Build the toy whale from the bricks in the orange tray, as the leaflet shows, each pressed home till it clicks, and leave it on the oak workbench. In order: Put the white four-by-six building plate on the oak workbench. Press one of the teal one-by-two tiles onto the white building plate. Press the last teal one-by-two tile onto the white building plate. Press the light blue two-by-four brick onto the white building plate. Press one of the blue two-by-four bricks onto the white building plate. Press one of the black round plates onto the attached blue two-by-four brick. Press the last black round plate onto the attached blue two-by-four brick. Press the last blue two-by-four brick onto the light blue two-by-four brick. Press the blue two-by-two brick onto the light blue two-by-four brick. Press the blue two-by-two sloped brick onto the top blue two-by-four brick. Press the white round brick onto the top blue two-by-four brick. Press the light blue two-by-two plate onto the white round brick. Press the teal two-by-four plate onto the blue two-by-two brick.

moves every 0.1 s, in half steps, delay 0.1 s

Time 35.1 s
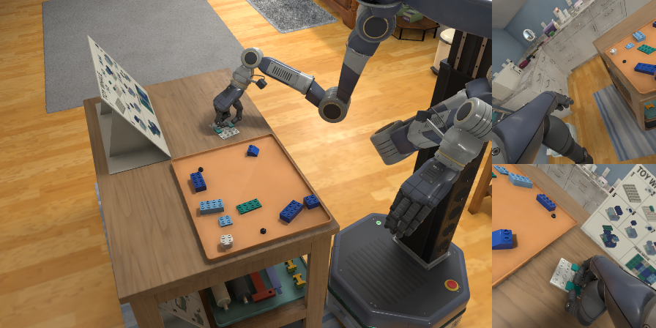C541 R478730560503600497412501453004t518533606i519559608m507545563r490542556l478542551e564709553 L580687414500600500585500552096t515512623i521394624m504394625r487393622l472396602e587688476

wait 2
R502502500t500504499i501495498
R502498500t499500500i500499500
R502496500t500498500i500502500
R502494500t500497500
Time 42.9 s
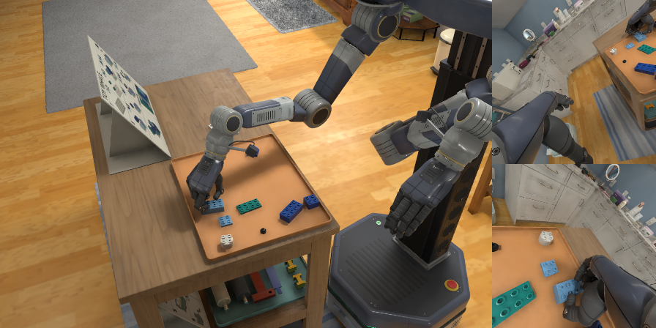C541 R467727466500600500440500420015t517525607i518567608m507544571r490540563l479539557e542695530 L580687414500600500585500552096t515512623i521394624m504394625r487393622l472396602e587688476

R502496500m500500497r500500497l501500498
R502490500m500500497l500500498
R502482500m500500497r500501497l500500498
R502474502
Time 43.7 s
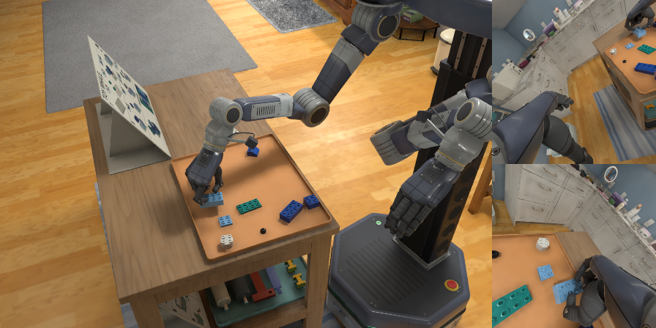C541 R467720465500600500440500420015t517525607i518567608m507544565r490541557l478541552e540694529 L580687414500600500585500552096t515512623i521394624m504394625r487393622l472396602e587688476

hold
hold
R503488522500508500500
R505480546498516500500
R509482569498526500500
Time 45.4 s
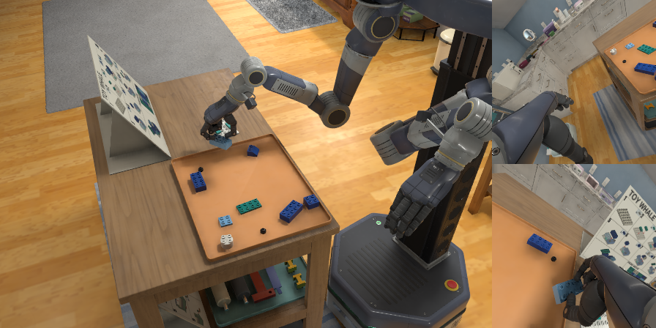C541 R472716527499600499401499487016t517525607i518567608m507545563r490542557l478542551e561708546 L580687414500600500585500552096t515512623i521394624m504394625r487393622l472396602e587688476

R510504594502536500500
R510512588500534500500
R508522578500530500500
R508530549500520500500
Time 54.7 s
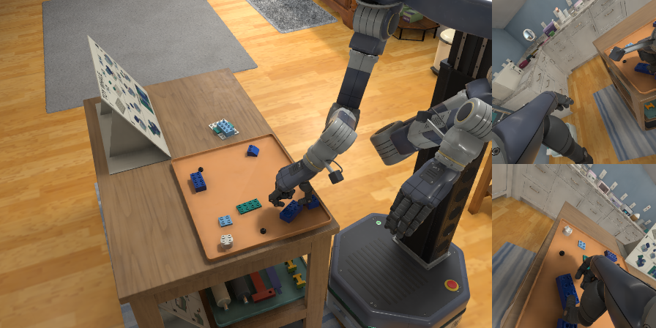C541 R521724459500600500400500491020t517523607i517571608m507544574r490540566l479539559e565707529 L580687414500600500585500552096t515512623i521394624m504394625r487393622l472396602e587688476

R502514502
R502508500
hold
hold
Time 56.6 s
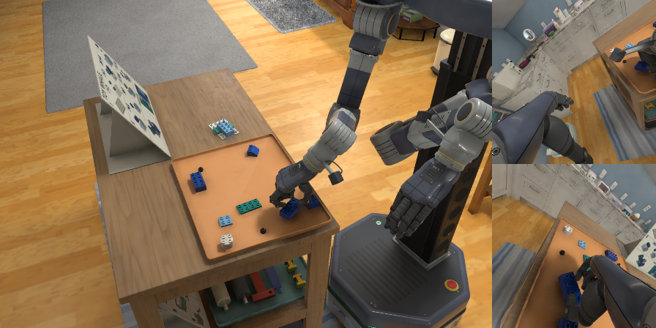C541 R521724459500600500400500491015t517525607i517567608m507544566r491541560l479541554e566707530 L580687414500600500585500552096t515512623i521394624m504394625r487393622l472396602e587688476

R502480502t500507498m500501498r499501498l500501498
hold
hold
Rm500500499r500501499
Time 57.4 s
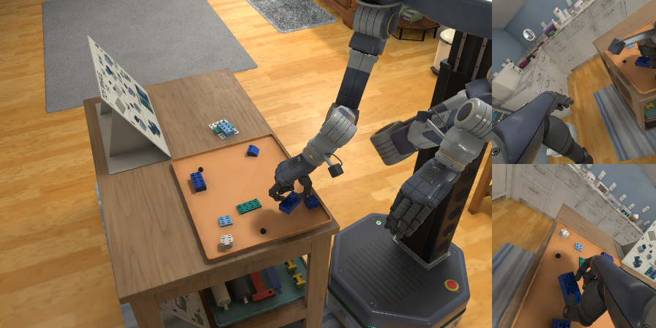C541 R520719459500600500400500491016t517525607i517567608m507545563r490542556l478542551e564707528 L580687414500600500585500552096t515512623i521394624m504394625r487393622l472396602e587688476

R461490585500506500500
R458496594500508500500
R456498594500508500500
R456500592500508502500
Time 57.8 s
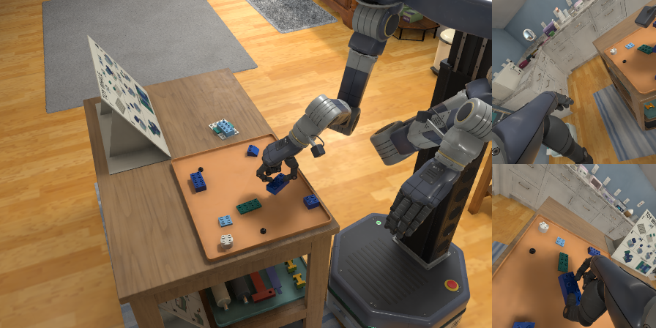C541 R513716474500600500400500495016t517525607i517567608m507545563r490542556l478542551e567709536 L580687414500600500585500552096t515512623i521394624m504394625r487393622l472396602e587688476

R456500594500508502500
R456498594500508502500
R456498594500508500500
R458500592500508500500
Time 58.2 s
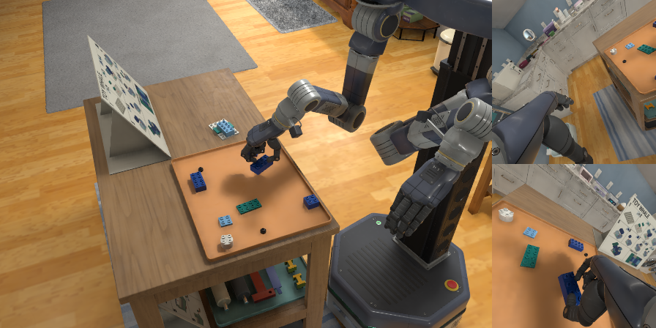C541 R503716495499600499400499501016t517525607i517567608m507545563r490542556l478542551e572711543 L580687414500600500585500552096t515512623i521394624m504394625r487393622l472396602e587688476

R458500592500508502500
R456498592500508502500
R456498594500510502500
R456498594500510502500
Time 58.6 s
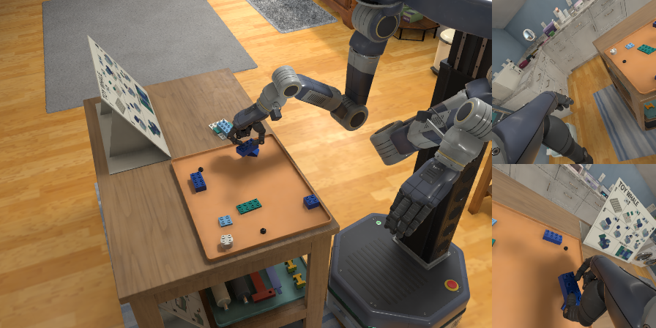C541 R491716518499600499400499508016t517525607i517567608m507545563r490542556l478542551e574711545 L580687414500600500585500552096t515512623i521394624m504394625r487393622l472396602e587688476

R456498592500508500500
R458498592502508500500
R458498592502508502500
R456500592500508502500
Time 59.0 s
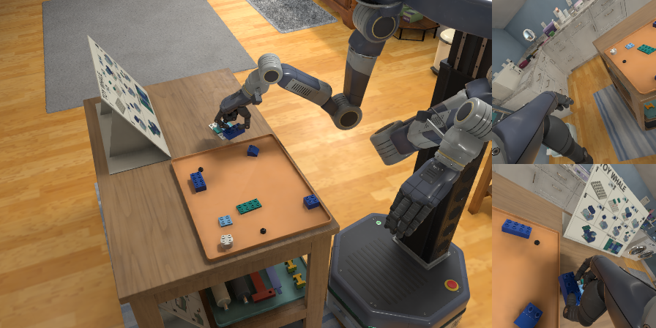C541 R481716538499600500401499515016t517525607i517567608m507545563r490542556l478542551e569711546 L580687414500600500585500552096t515512623i521394624m504394625r487393622l472396602e587688476

R458502592500508502500e466490517
R461512587500508502500
R465522576500508502500
R479530546
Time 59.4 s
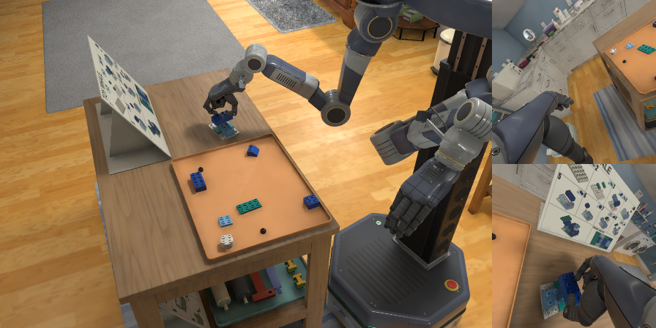C541 R472717558499600500402499520016t517525607i517567608m507545563r490542556l478542551e563709549 L580687414500600500585500552096t515512623i521394624m504394625r487393622l472396602e587688476

R493530517
R502520502
R504506499
hold
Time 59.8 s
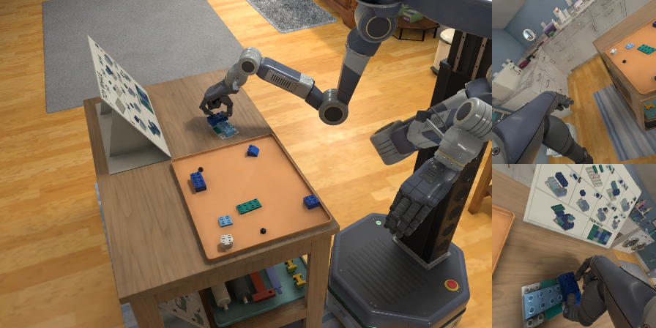C541 R468724565499600500403499522016t517525607i517567608m507545563r490542556l478542551e563709550 L580687414500600500585500552096t515512623i521394624m504394625r487393622l472396602e587688476

hold
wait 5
R504498497
hold
hold
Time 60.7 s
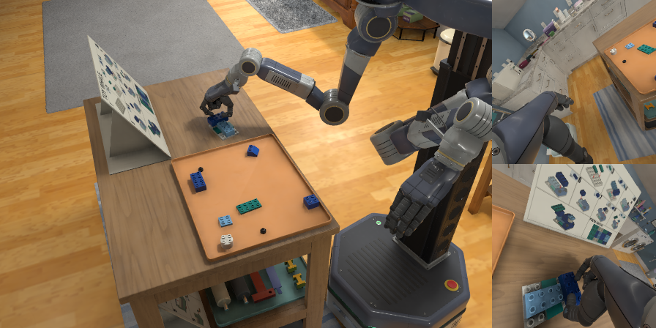C541 R468724564498600500403498522016t517525607i517567608m507545563r490542556l478542551e563709550 L580687414500600500585500552096t515512623i521394624m504394625r487393622l472396602e587688476

hold
R502500498498502498500
R503504495498504498500
R503506495
R504504497
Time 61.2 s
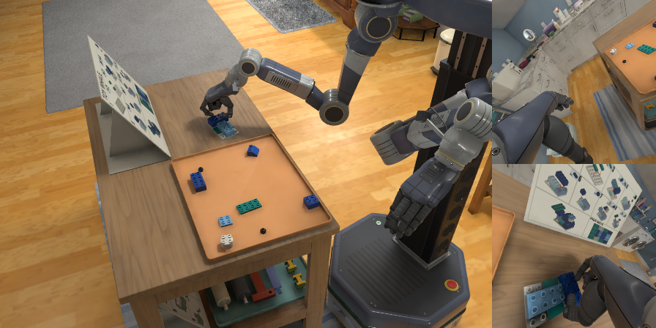C541 R469724564499600499403499524016t517525607i517567608m507545563r490542556l478542551e563709550 L580687414500600500585500552096t515512623i521394624m504394625r487393622l472396602e587688476

R502502500
R502502500
hold
R502500500
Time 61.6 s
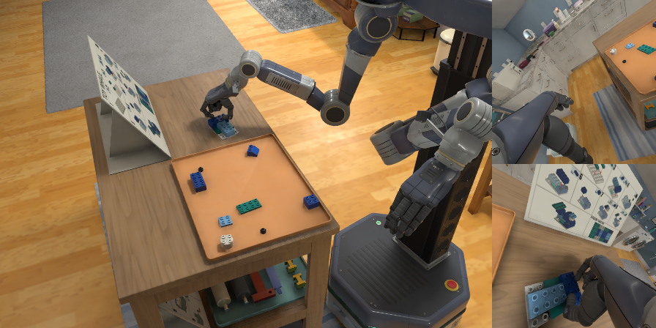C541 R469725564499600499403499524016t517525607i517567608m507545563r490542556l478542551e564709550 L580687414500600500585500552096t515512623i521394624m504394625r487393622l472396602e587688476

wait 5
R502506500
R502514500500500502500
R504522499501500504500
R504530499501500504500
R502538500500500502500
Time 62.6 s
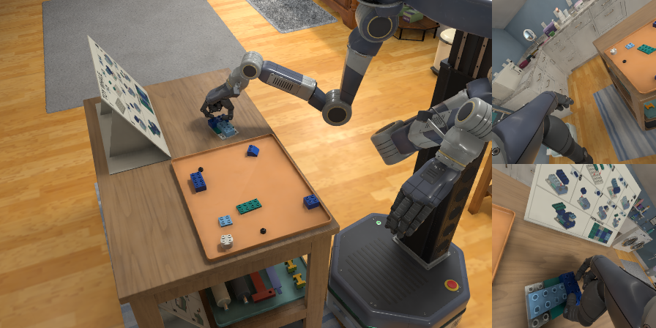C541 R469726564497600499403497524016t517526606i517568607m507545563r490542556l478542551e565709550 L580687414500600500585500552096t515512623i521394624m504394625r487393622l472396602e587688476

R502544500
R502546500500500498500
R502546500500500500500
R502544500502500502500
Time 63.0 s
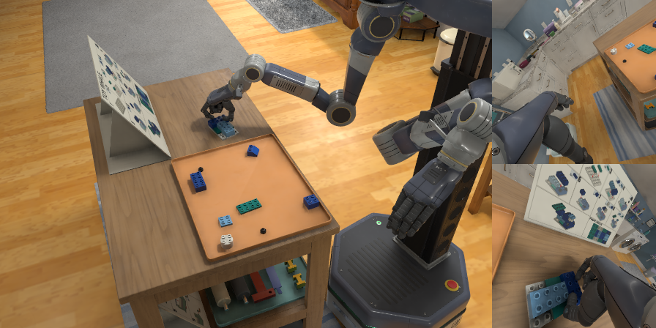C541 R469727563493600500403494524016t517526604i517569607m507545563r490542556l478542551e567710549 L581687414499600500585500552096t515512623i521394624m504394625r487393622l472396602e587688476

R502544500502500502500
R502542502500498502500
R502540502500498498500
R500528502499500492500
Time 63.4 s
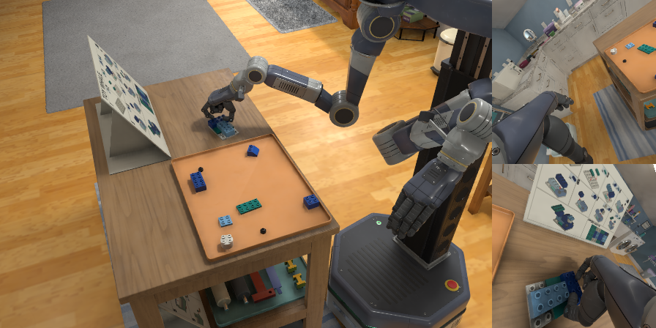C541 R469727563489599501404490524015t516527603i517570607m507545563r490542556l478542551e569711549 L581687414500600500585500552096t515512623i521394624m504394625r487393622l472396602e587688476

R498514502498500486500
R498504500496498486500
R500498500496498490500
R502498500
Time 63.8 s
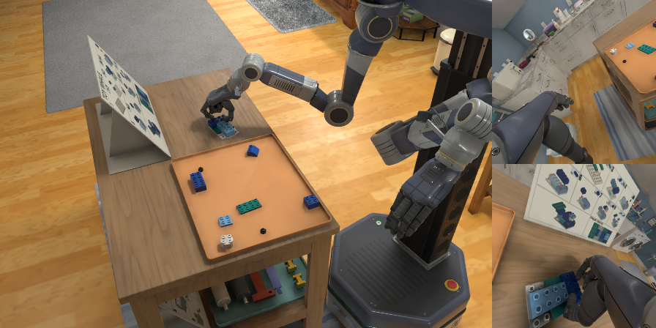C541 R469727563497600499403497524016t517526606i517568607m507545563r490542556l478542551e565710549 L580687414500600500585500552096t515512623i521394624m504394625r487393622l472396602e587688476

hold
hold
Rt500504499i500496499
Rt500499500i500499500
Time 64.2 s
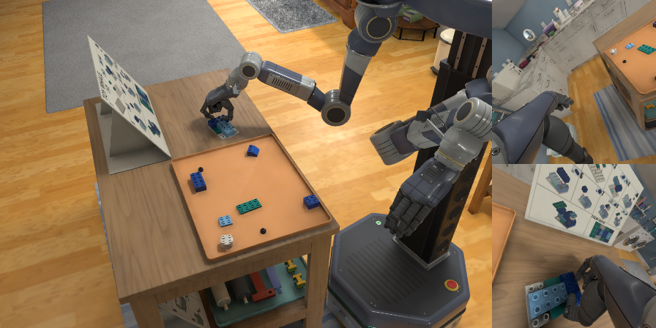C541 R469726563499600498403499524016t517526607i517568608m507545563r490542556l478542551e564709550 L580687414500600500585500552096t515512623i521394624m504394625r487393622l472396602e587688476

Rt500498500i500501500
Rt500497500i500503500
hold
R502498500
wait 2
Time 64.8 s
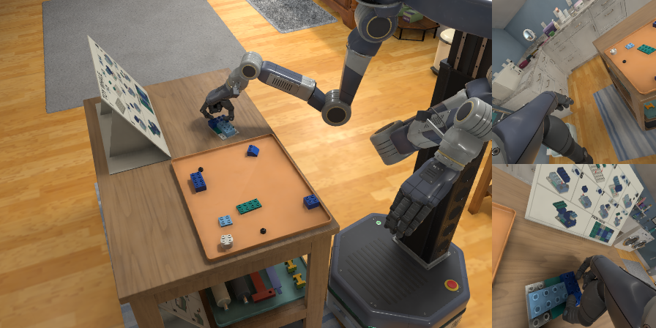C541 R469727563499600499403499524020t517523606i517570607m507545563r490542556l478542551e564709550 L580687414500600500585500552096t515512623i521394624m504394625r487393622l472396602e587688476

R500488500t500505500i500495500m499499512r500498510l501497508
R500476498
R497472480i500495500m500500509
R493474457l500500502
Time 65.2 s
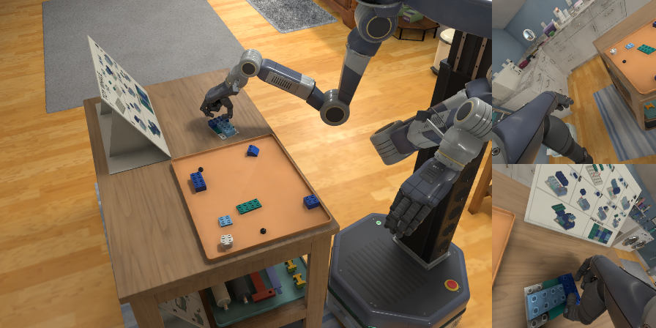C541 R469724563498600498403499524013t517527607i517566608m506543573r490540565l479539559e563709550 L580687414500600500585500552096t515512623i521394624m504394625r487393622l472396602e587688476

R490482433t501502500
R485490415502500498500t500498500i500499500
R484496407502498498500t500501499i500497499m500500499r500500499l500500499
R483498405t500501500i500499500m499500500r500499500l501500500
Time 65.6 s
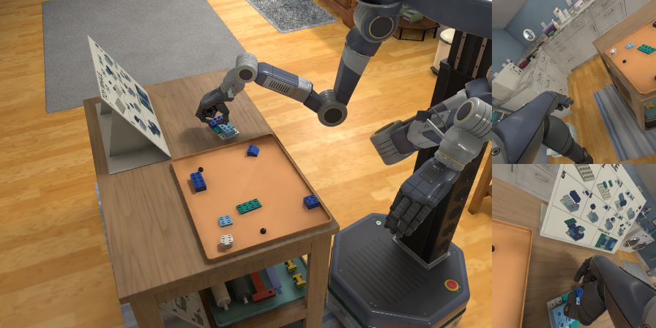C541 R465721547500600499403500524012t517527606i518564608m506544574r490540566l479539560e560708547 L580687414500600500585500552096t515512623i521394624m504394625r487393622l472396602e587688476

R484498407t500502499i500498499r500500499
R484498407t501501500i500501500r500500501l500500501
R484498407500498500500
R484500409t500500501m501500500
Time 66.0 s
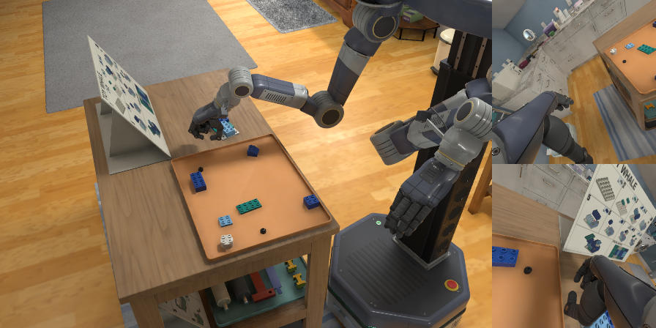C541 R461721527500600499403500523009t518529606i518563607m506543574r490540566l479539560e555705542 L580687414500600500585500552096t515512623i521394624m504394625r487393622l472396602e587688476

R484504411500498500500
R485508419
R491518445
R496524472
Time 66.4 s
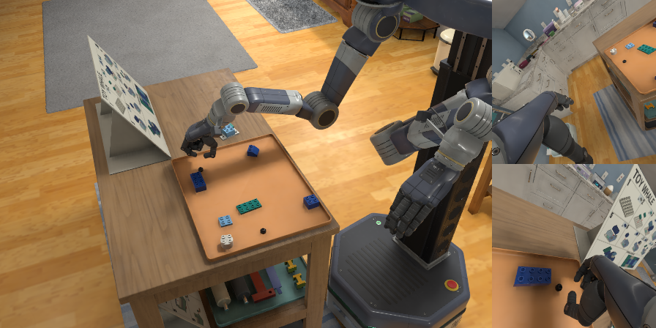C541 R458722509500600500402500522009t518529607i518564607m507543574r490540566l479539560e549702536 L580687414500600500585500552096t515512623i521394624m504394625r487393622l472396602e587688476

R500516490
R502504498
hold
hold
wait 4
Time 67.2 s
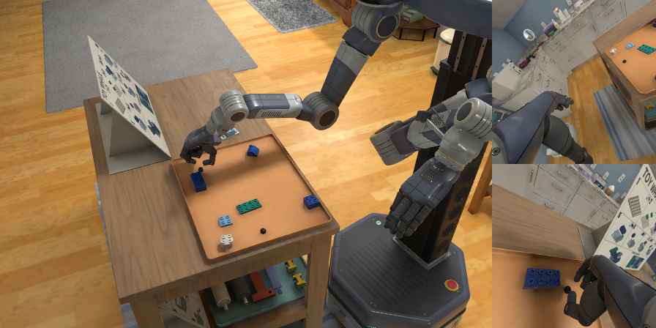C541 R457725506500600500402500522009t517529607i518564607m507543574r490540566l479539560e549701535 L580687414500600500585500552096t515512623i521394624m504394625r487393622l472396602e587688476

R502512500
R502526500500502500500
R502526500
R502518502
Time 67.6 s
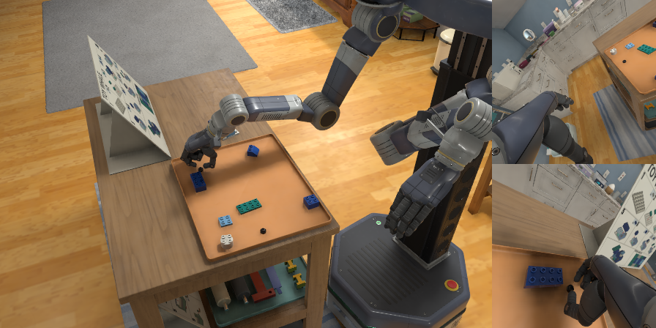C541 R457729506500600500403500523009t517529607i518564607m507543574r490540566l479539560e550702535 L580687414500600500585500552096t515512623i521394624m504394625r487393622l472396602e587688476

R502512502
R502506502
R502502500
hold
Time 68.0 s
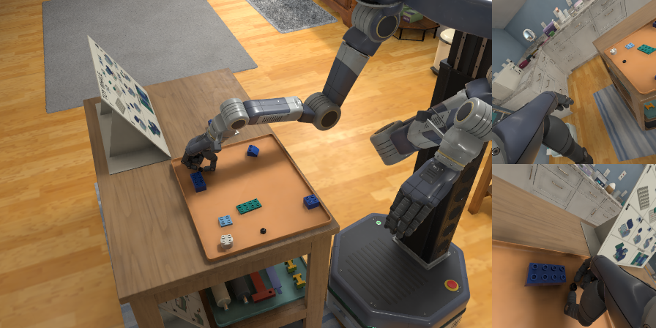C541 R457732506500600500403500523009t517529607i518564607m507543574r490540566l479539560e550702535 L580687414500600500585500552096t515512623i521394624m504394625r487393622l472396602e587688476

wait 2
Rt500505500i500496501
hold
Ri500495500
Rt500500499
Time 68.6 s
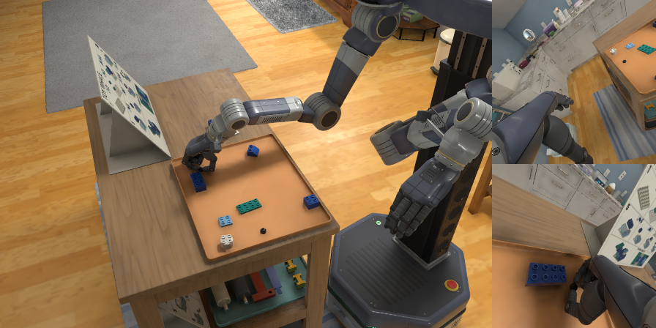C541 R457732506500600500403500523005t517533607i518562608m507543574r490540566l479539560e550702535 L580687414500600500585500552096t515512623i521394624m504394625r487393622l472396602e587688476

Rt500500498i500497498r500500499l500500499
Rt501503497i501495497m500500497r500500497l501500497
R502496500t501507496i501493496
R502492500t501506497i501494497m500500497r500500497l501501497
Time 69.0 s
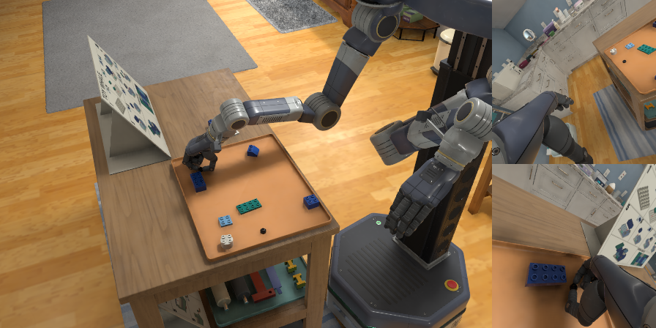C541 R457732506500600500403500523004t518533606i518559607m507543573r490540565l479539559e550702535 L580687414500600500585500552096t515512623i521394624m504394625r487393622l472396602e587688476

R502486500t500507498i501492497m500500497r500500497l501500497
R502480502t500506498i501493497m500500497r500500497l500500498
R502472502t500503499i501496498m500500497r500500497l500500498
R502468500i501497498m500500497r500500497l500500498
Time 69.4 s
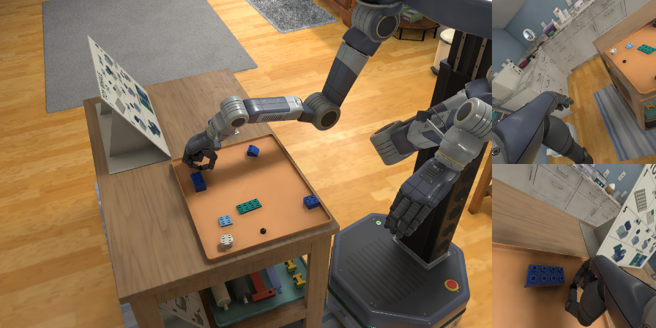C541 R457729506500600500403500523003t518533606i518559608m507543569r490540561l479539555e550702535 L580687414500600500585500552096t515512623i521394624m504394625r487393622l472396602e587688476

R502472500m500500497r500501498l500501498
Rm500501498
Rl500501499
Rr499502499
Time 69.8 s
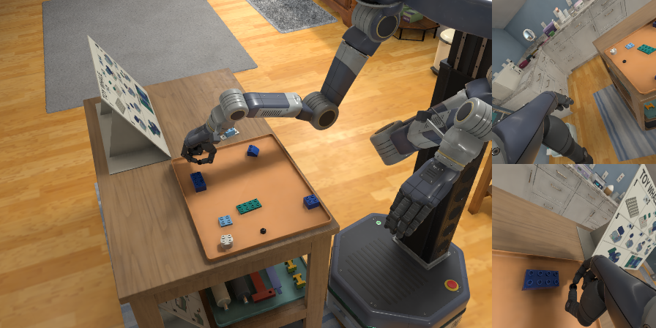C541 R457724506500600500403500523003t518533606i519559608m507544565r490541559l479540553e548701535 L580687414500600500585500552096t515512623i521394624m504394625r487393622l472396602e587688476

hold
R504490510
R508474527
R514470552500502498500
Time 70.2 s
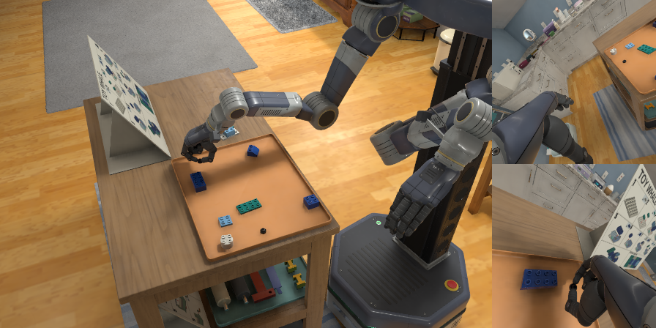C541 R457723508500600500403500523004t518533606i519559608m507544565r490542558l478541552e548701535 L580687414500600500585500552096t515512623i521394624m504394625r487393622l472396602e587688476

R522478579501500496500
R527488597501500496500
R528496603499500496500
R528498603499500496500
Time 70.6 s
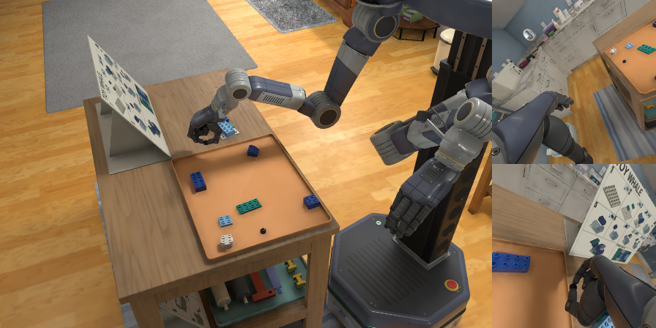C541 R462719526502600500403502523004t518533606i519559608m507544565r490542558l478541552e552704540 L580687414500600500585500552096t515512623i521394624m504394625r487393622l472396602e587688476

R528498601499500496500
R528498601499500496500
R526498601499500496500
R526500599501500494500
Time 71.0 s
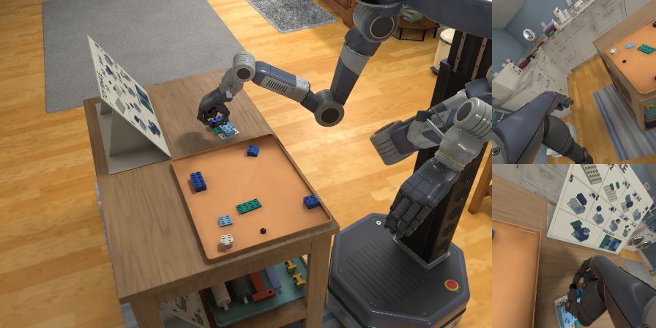C541 R468719548505600499403505523004t518533606i519559608m507544565r490542558l478541552e557707546 L580687414500600500585500552096t515512623i521394624m504394625r487393622l472396602e587688476

R527504595
R522514576500500498500i500496498m500500499
R513524545500500498500
R507522519t500504498r500500499l500501500
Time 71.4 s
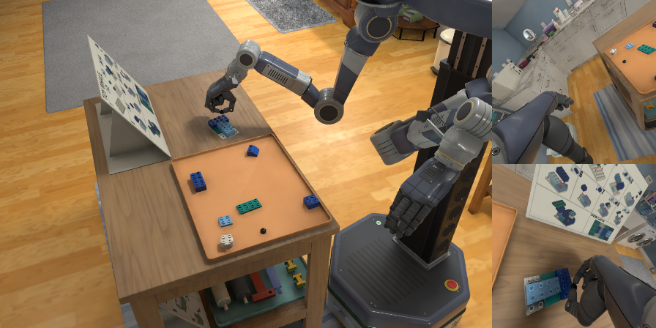C541 R472721567508600499403508523004t518533606i518559608m507544565r490542558l478541552e559707550 L580687414500600500585500552096t515512623i521394624m504394625r487393622l472396602e587688476

Rt500503499i500497499
R502500500
Rm500500501r500500501
Ri501496498
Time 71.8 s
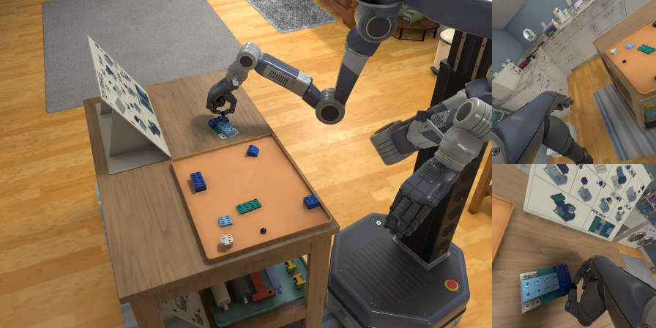C541 R473724568509600499403509523004t518533606i518559608m507544564r490542557l478542552e560708550 L580687414500600500585500552096t515512623i521394624m504394625r487393622l472396602e587688476

hold
hold
hold
hold
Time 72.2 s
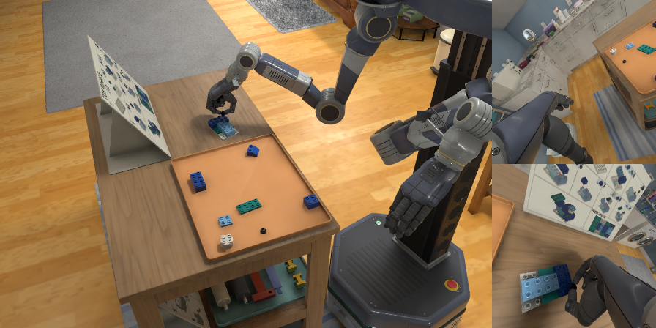C541 R473724568509600499403508523004t518533607i519559608m507544565r490542558l478542552e560708550 L580687414500600500585500552096t515512623i521394624m504394625r487393622l472396602e587688476

R500500502499500496500
R501502504496500490500
R500504502
R502504500
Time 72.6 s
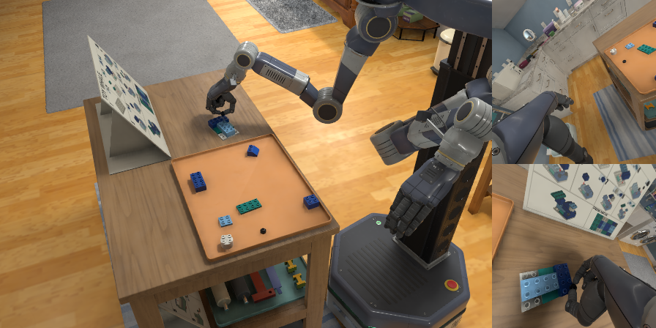C541 R473724568512599498403512523004t518533607i519559608m507544565r490542558l478542552e558707550 L580687414500600500585500552096t515512623i521394624m504394625r487393622l472396602e587688476

R504504499
Rt500504498i500497499l501499500
R502500500
hold
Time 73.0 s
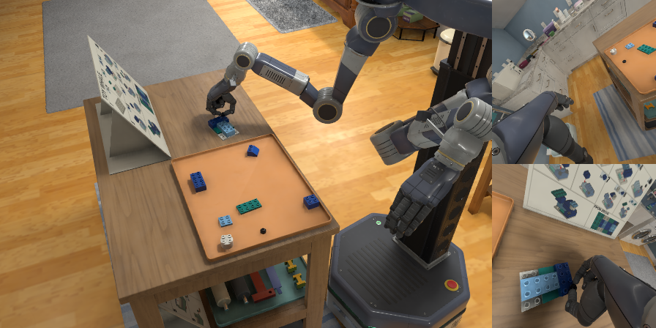C541 R473725568513599498403513523004t518533607i518559608m507544565r490542558l478541552e558707550 L580687414500600500585500552096t515512623i521394624m504394625r487393622l472396602e587688476

hold
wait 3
R502502500
R502506500500500502500
R504510499t501504498
